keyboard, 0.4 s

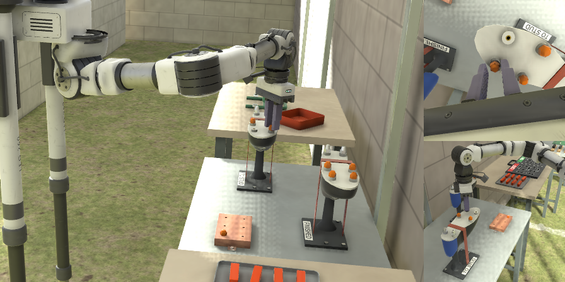R 188 476 1559, 0 100 1, -53 -1 85, 22. Base. Camera 1390, 2 32 95, 100 -5 0

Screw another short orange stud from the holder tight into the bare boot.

> f1 q50
